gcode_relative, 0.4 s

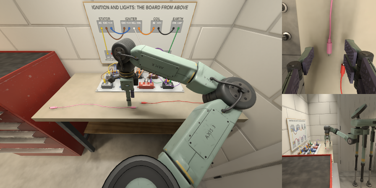R 587 60 80, -1 0 -100, 100 2 0, 50. Base. Head 0 43. Camera 239 0 440, 73 0 -68, 0 -100 0

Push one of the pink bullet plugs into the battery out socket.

G91 G1 X0.6 Y-0.8 Z-19.9 A0.0 B0.0 C-0.4 S25.8
